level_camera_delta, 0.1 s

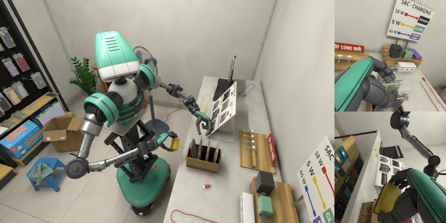R -5 849 716, 76 64 6, 23 -35 91, 71, tips 15 3 124, 21 89 125, 4 90 125, -12 90 121, -27 85 109. L 175 730 686, -16 57 -80, -97 5 23, 23, tips 15 -28 124, 24 -66 125, 6 -66 125, -10 -40 66, -22 -39 60. Base. Camera 1828, -3 63 77, 100 5 0

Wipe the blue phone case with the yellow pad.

R500500500500500500485t500515500i499492500m500496500r500498500 L498521501500499500501t500500500i500501500m500501500r500500500l500500500 B500500500
